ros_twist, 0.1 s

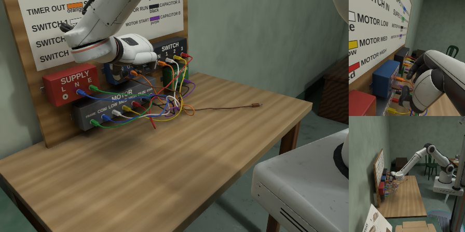R 719 213 186, 54 -14 -83, 28 -90 33, 10, tips 24 45 155, 25 90 157, 9 62 105, -14 57 94, -30 55 85. Base. Camera -118 475 497, 79 -38 -48, -45 -89 -4

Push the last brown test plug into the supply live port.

twist: {linear: {x: -0.030, y: -0.118, z: 0.006}, angular: {x: 0.04, y: -0.07, z: -0.50}}
gripper: {position: 0.010}
thumb: {thumb_x: 0.000, thumb_y: 0.000, thumb_z: 0.000}
index: {index_x: 0.000, index_y: 0.000, index_z: 0.000}
middle: {middle_x: 0.000, middle_y: 0.000, middle_z: 0.000}
ring: {ring_x: 0.000, ring_y: 0.000, ring_z: 0.000}
little: {little_x: 0.000, little_y: 0.000, little_z: 0.000}
cmd_vel: {linear: {x: 0.000, y: 0.000}, angular: {z: 0.00}}
